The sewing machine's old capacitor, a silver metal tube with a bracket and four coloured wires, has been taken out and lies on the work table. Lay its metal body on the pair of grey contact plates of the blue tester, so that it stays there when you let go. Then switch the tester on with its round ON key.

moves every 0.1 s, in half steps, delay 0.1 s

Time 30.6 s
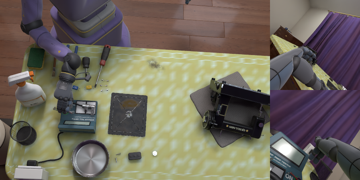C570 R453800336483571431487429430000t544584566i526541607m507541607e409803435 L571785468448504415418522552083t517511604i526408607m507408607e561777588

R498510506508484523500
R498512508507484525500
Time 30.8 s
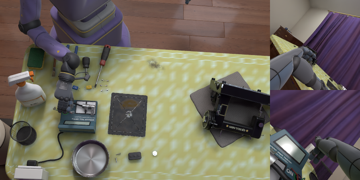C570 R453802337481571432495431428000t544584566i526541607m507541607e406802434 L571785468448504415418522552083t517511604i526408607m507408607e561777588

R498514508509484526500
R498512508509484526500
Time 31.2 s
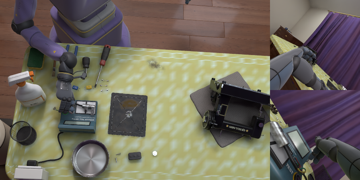C570 R453805338475571434518436425000t544584566i526541607m507541607e400799432 L571785468448504415418522552083t517511604i526408607m507408607e561777588

R496508505506488521500
R496508505506490516500
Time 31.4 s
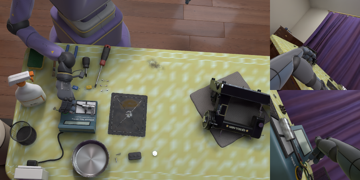C570 R453806339473570434529440425000t544584566i526541607m507541607e396797431 L571785468448504415418522552083t517511604i526408607m507408607e561777588

R499504504503492509500
R499500502501496504500
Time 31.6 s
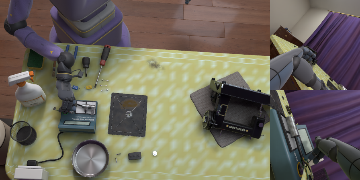C570 R452808339470569434536444425000t544584566i526541607m507541607e394796429 L571785468448504415418522552083t517511604i526408607m507408607e561777588

hold
R498498501
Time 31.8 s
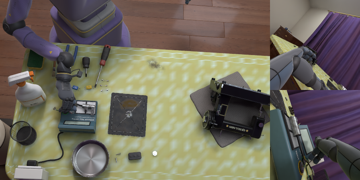C570 R452808340470569434538445425000t544584566i526541607m507541607e393795429 L571785468448504415418522552083t517511604i526408607m507408607e561777588

hold
hold
hold
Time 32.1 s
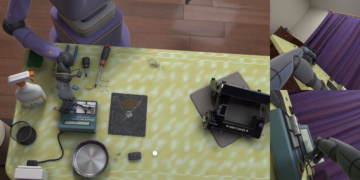C570 R452808340470569434538445425000t544584566i526541607m507541607e393795429 L571785468448504415418522552083t517511604i526408607m507408607e561777588

R498504499
R496512499
R496514501
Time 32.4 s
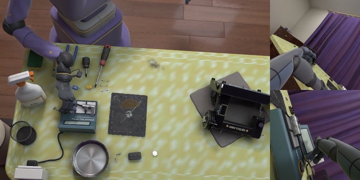C570 R452808339470569434538445425000t544584566i526541607m507541607e393795429 L571785468448504415418522552083t517511604i526408607m507408607e561777588

R498514501
R499512502
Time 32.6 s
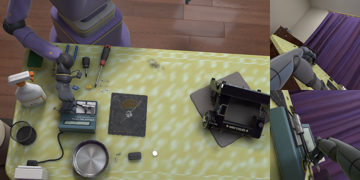C570 R452810339470569434538445425000t544584566i526541607m507541607e393795430 L571785468448504415418522552083t517511604i526408607m507408607e561777588

R499510502
hold
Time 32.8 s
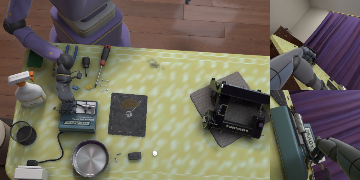C570 R452811339470569434538445426000t544584566i526541607m507541607e394796430 L571785468448504415418522552083t517511604i526408607m507408607e561777588

hold
hold
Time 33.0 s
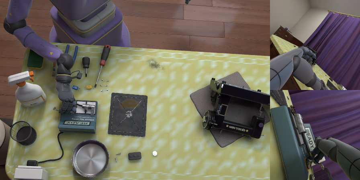C570 R452811339470569434538445426000t544584566i526541607m507541607e394796431 L571785469448504415418522552083t517511604i526408607m507408607e561777588

R500496500
R500480500
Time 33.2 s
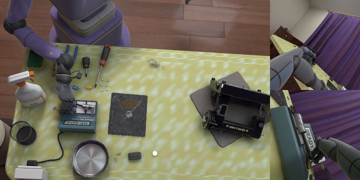C570 R452811339470569434538445426000t544584566i526541607m507541607e394796431 L571785469448504415418522552083t517511604i526408607m507408607e561777588

R499452504501502498500
R503430511498502493500e496492486
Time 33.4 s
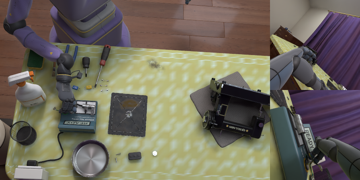C570 R452810339470569434538445425000t544584566i526541607m507541607e393796430 L571785468448504415418522552083t517511604i526408607m507408607e561777588

R511424526493506483500e507502498
R518428539489510474500
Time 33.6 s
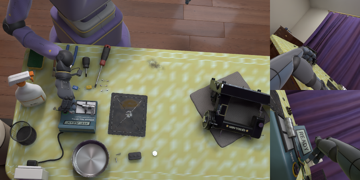C570 R453803340471569434536444425000t544584566i526541607m507541607e393795429 L571785468448504415418522552083t517511604i526408607m507408607e561777588

R519436541490510472500
R514448536490508476500
